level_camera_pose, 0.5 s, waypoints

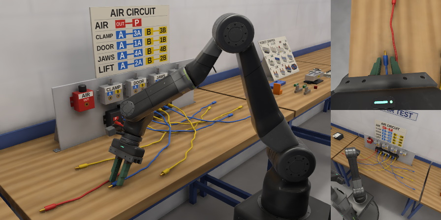R -161 538 847, -33 87 -37, -74 0 68, 26. Base. Camera 555, 0 34 94, 100 1 0
R460634462467587463426500568026 B500500500

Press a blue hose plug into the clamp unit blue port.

R460634462466587463427500568000
